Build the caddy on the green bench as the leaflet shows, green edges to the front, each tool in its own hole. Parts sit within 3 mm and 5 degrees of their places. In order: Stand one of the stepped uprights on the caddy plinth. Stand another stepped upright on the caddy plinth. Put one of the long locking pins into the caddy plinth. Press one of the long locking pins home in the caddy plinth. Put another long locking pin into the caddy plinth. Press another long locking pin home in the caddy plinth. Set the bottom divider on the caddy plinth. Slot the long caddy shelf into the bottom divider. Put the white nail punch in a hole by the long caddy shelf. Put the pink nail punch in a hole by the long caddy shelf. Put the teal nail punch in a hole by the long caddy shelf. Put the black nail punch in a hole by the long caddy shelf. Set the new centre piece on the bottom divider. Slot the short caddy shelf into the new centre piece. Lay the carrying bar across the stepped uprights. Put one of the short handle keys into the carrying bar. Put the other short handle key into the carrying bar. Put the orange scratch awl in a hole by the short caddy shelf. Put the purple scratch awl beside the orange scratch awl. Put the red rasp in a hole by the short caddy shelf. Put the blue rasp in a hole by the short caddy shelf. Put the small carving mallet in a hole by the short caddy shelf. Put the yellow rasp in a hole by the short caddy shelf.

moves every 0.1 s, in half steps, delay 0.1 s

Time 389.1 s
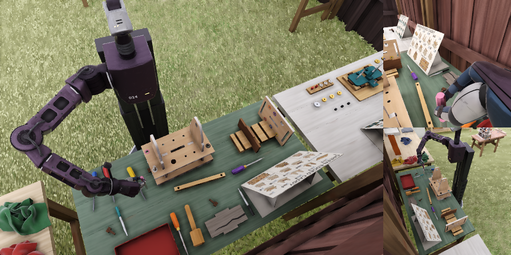C561 R445749328536575555587494450002t512529605i513548605m505538553r491536547l482535543e361686346

B496533456
B497524468
B499513482
Rt504516494i503484493 B498506491
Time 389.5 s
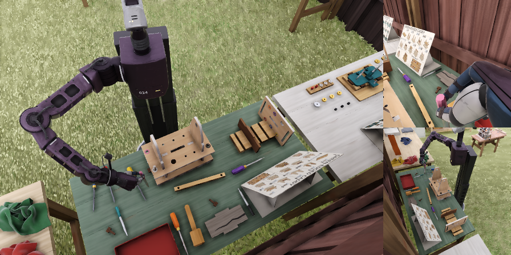C561 R444748332542575551581494442001t510529604i514548605m505538553r491536547l482535543e362686358

B494508487
B487516473
B481526458
B476534446
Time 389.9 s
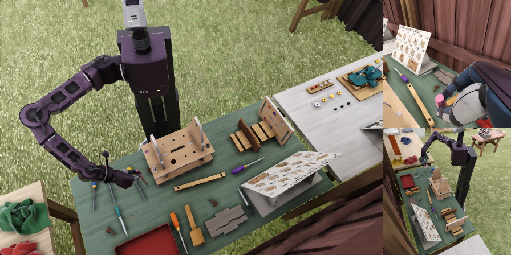C561 R440749337546575548576494436001t510529604i516548605m505538553r491536547l482535543e362685371

Rt506516495 B473540437
B470544431
B469547428
B470546429
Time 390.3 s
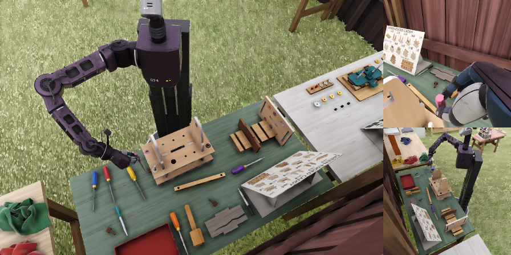C561 R436749359555575536560494420001t511529604i516548605m505538553r491536547l482535543e366685404

B471543432
Rt506516494 B474538439
B478531450
B484523463
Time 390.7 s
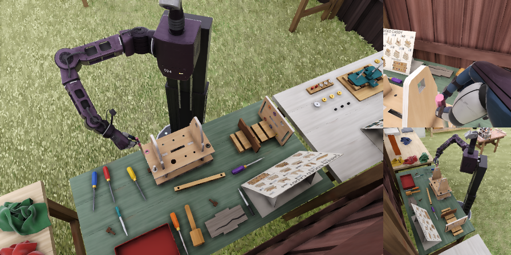C561 R436748374560575527547494412001t511529604i516548605m505538553r491536547l482535543e375686434

B490514476
B496506490
hold
hold
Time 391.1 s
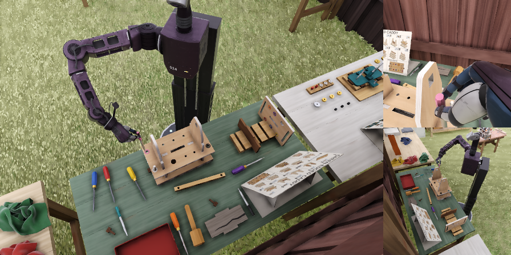C561 R436749377561575524543494410001t512529604i516548605m505538553r491536547l482535543e378686440

Rt506517494
hold
hold
R504498502
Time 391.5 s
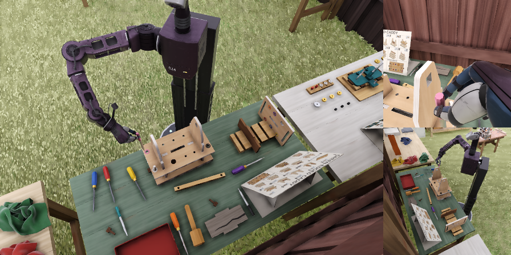C561 R436749377561575524543494410002t514529605i516548605m505538553r491536547l482535543e378685440

hold
hold
hold
hold
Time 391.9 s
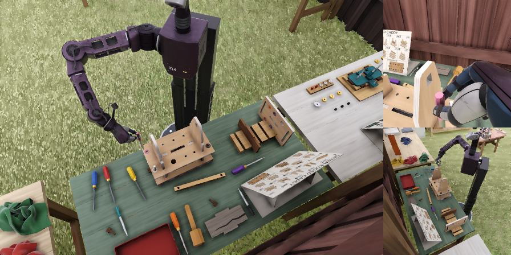C561 R436749377561575524543494410002t515528605i516548605m505538553r491536547l482535543e378685440

R513518502500498500500
R521536502500496500500
R524546501
R522542500500498500500
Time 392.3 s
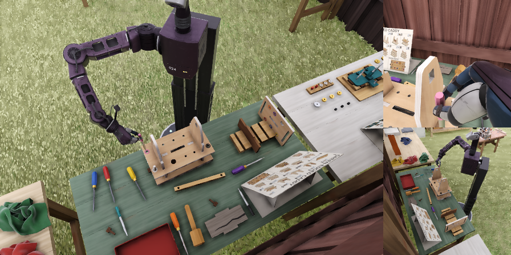C561 R438755377561575526545494411002t515528605i516548605m505538553r491536547l482535543e379689437

R515526501500498500500
R508510502
hold
hold
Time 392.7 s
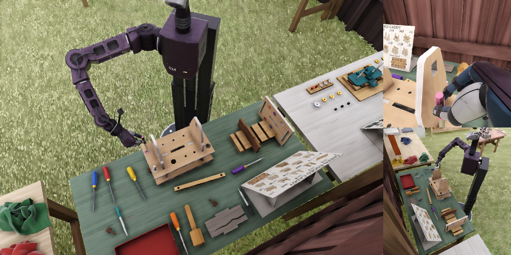C561 R440758377561575526545494411002t515528605i516548605m505538553r491536547l482535543e380692436

hold
R500500504
R496504507
R496506509
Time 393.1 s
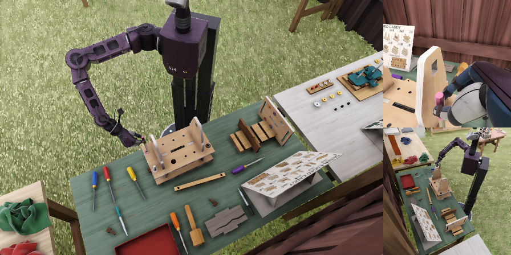C561 R440759377561575526545494411002t515528605i516548605m505538553r491536547l482535543e379692437

R496504509
R496504509
R496506509
R497508505
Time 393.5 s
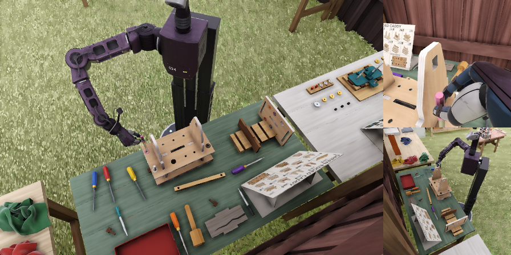C561 R438760379561575526545494411002t515528605i516548605m505538553r491536547l482535543e379693438

R498508504
R501510503
R502510501
R504510500
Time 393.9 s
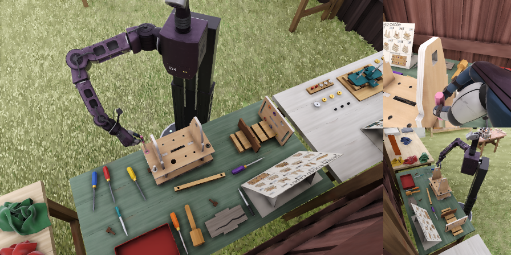C561 R438762379561575526545494411002t515528605i516548605m505538553r491536547l482535543e379694438

R504510500
R502510501
R502512501
R502512501
